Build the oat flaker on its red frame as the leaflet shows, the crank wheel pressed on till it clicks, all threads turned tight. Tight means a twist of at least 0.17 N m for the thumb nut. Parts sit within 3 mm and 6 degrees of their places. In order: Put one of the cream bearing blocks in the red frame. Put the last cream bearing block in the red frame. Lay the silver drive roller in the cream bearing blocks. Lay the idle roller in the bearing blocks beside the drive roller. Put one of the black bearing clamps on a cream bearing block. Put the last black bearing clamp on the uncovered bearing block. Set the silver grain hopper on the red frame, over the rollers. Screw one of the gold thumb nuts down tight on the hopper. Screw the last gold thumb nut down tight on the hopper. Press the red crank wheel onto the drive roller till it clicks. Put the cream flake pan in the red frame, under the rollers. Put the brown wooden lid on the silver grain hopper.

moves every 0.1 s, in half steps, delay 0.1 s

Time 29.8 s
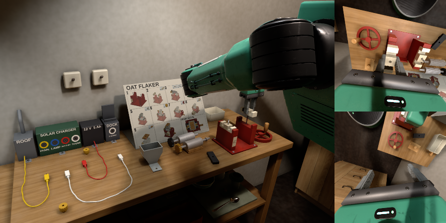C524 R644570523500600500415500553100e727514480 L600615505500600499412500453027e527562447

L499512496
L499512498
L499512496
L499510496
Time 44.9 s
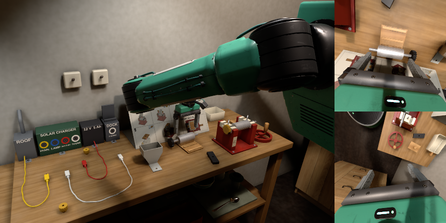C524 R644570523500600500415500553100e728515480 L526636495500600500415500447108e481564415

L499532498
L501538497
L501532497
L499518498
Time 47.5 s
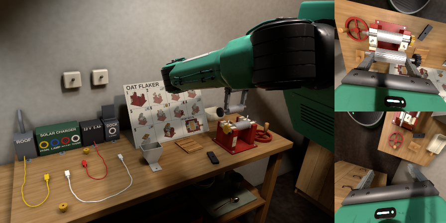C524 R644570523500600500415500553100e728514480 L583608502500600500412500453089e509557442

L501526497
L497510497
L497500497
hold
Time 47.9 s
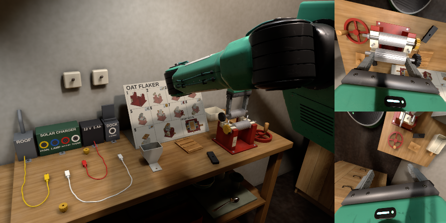C524 R644570523500600500415500553100e727514481 L584613502500600500411500454089e512560442

hold
hold
hold
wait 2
L499496496
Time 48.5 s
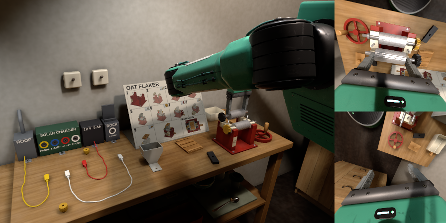C524 R644570523500600500415500553100e727514480 L584613502500600500411500454089e512560442

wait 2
L499502496501498502500
L499510496
L499516496
L499516496
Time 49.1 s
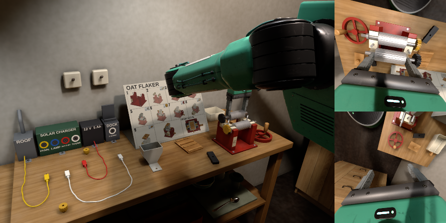C524 R644570523500600500415500553100e728514480 L584615502499600500412499453089e513561442

L499514496
L499512496
L499512496
L499514498
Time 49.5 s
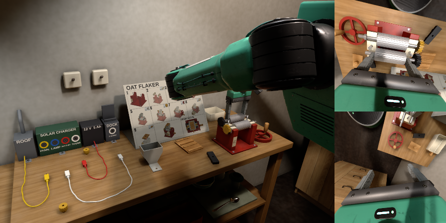C524 R644570523500600500415500553100e728514480 L584620502499600500412499453089e513563441

L499514498
L499510496
L499508496e503498501
L499504496
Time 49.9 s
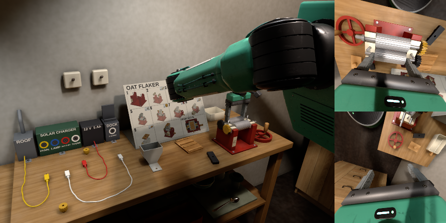C524 R644570523500600500415500553100e728514480 L584623502499600500412499453089e514564441

L499500496
hold
hold
L499500496500500500512
hold
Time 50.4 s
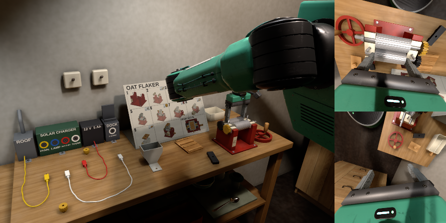C524 R644570523500600500415500553100e727514480 L584624502499600500412500453089e513564441

hold
hold
L499482496
L499452496500502500500
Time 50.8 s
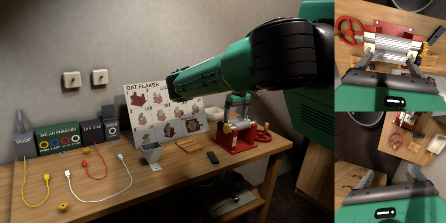C524 R644570523500600500415500553100e727514480 L584624502499600500412499453101e513564441

L491430488500514500500
L478422474500534500500
L463440458500556500500
L454474444500574500500e441474477
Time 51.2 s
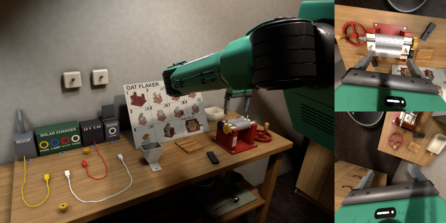C524 R644571523500600500415500553100e727514480 L582611499499600500407499464101e509559441

L450504437500584500500e437484467
L450522437500586500500e439492460
L450538437500586500500e444498457
L450548437500584500500
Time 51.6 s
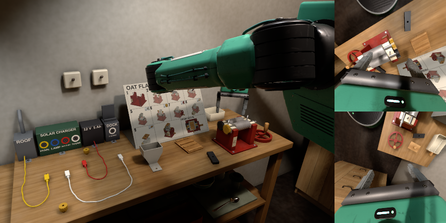C524 R644570523500600500415500553100e728514480 L570611485500600501405500531101e492555431

L449556436501586502500
L449564436501586502500
L450578437498584501500
L454588442498580501500e467510457
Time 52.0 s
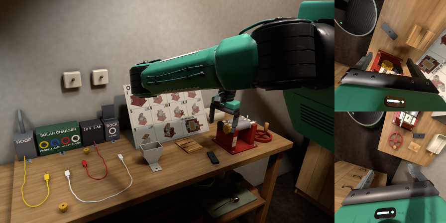C524 R644570523500600500415500553100e728514480 L560625472500600501443499582101e481557420

L463582452500564500500
L478562470500538500500
L488540485500520500500
L496520495
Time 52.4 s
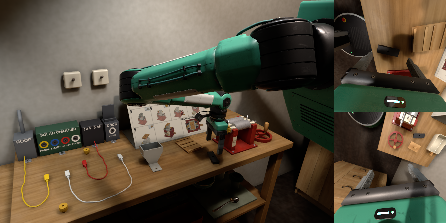C524 R644570523500600500415500553100e727514480 L553640464500600500479500598101e478559415

L499510496
hold
L499500498
hold
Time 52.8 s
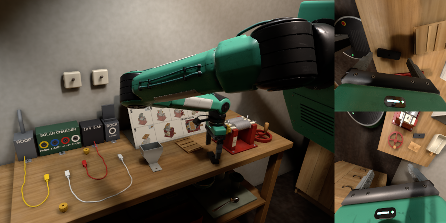C524 R644570523500600500415500553100e727514480 L552643463500600500482500598101e478560414

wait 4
L502498499
hold
hold
hold
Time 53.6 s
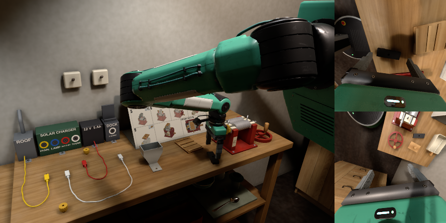C524 R644570523500600500415500553100e727514480 L553643463500600500482500598101e479560414

L504516492501502502500
L507534489501504502500
L505540492
L501534497
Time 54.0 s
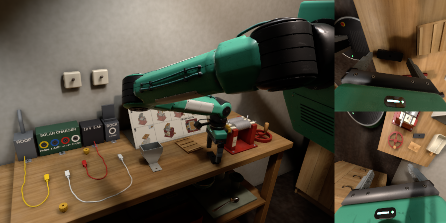C524 R644570523500600500415500553100e727514480 L554649462500600500483500599101e480563414

L499520498
L499506498
hold
L499498498500500500468
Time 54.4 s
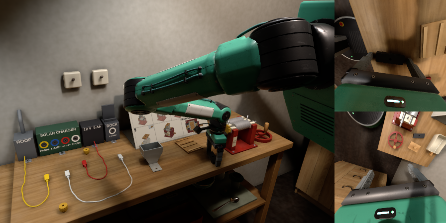C524 R644570523500600500415500553100e727514480 L554652462500600500483500599101e481565414

hold
L499500498
hold
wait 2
L501470497
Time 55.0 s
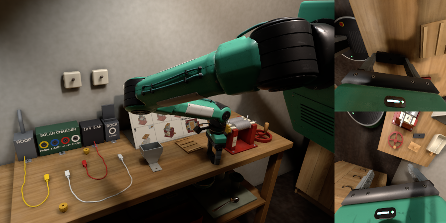C524 R644570523500600500415500553100e727514480 L554652462500600500483500599079e481565414

L503436501
L508406510502496499500e489456517
L513390519500494500500e495448527
L524386530498490501500e507452536
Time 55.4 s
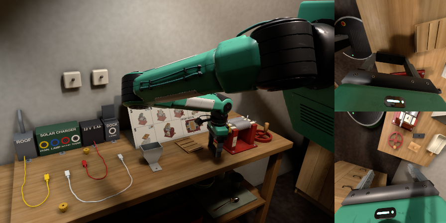C524 R644570523500600500415500553100e727515480 L555637464500600501481499598079e479556417

L532390542500486500500e520458544
L541400553500482500500e532460554
L547410564500478500500
L551428571500476500500
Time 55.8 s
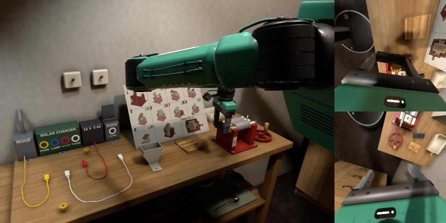C524 R644570523500600500415500553100e727515480 L562615475499600500470500595079e485548428

L554448572500476500500
L542476557500480500500
L526500535502488499500
L512510517502494499500
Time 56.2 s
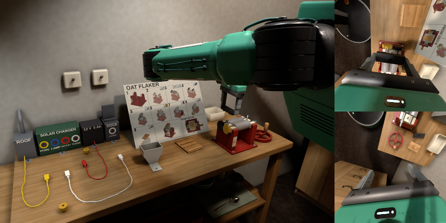C524 R644571524500600500415500553100e727515480 L572606489499600499455500589079e496546437

L503506503
L499502498
L499502498
L499500498
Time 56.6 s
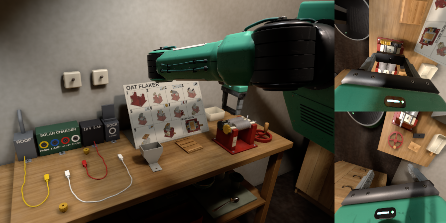C524 R644570523500600500415500553100e727514480 L574607490499600500454499589079e497547438

hold
hold
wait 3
L497498497
hold
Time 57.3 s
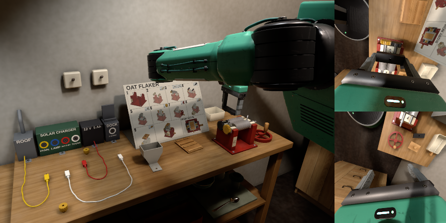C524 R644570523500600500415500553100e728515480 L574608490499600500454499589079e497547438

hold
hold
L499518496500498500500
L497538497
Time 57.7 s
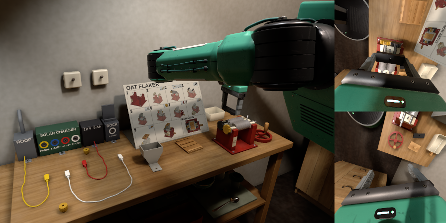C524 R644570523500600500415500553100e728515480 L573608490499600500454499589079e497547438

L497538497
L499528496
L499514496
L499504498
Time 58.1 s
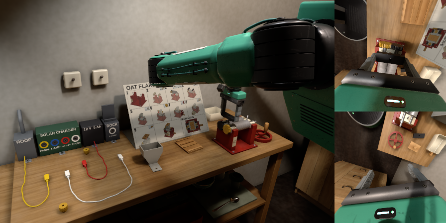C524 R644570523500600500415500553100e728515480 L573616490499600500453500588079e498551437

L499500498
hold
hold
hold
L499502498
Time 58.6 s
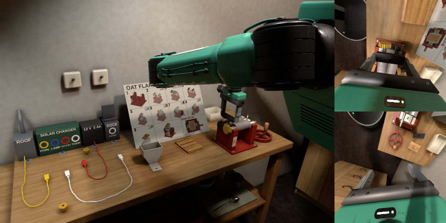C524 R644570523500600500415500553100e728515480 L573616490499600500453500588079e498551437

L499508498
L501510496
L501512496
L499514498
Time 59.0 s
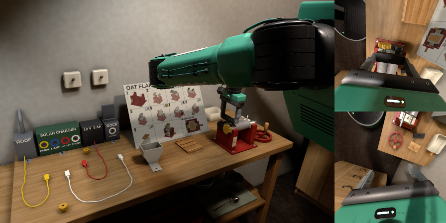C524 R644570523500600500415500553100e728515480 L573618490499600500453500588079e498552437

L499516498
L499516498
L499514496
L499512496
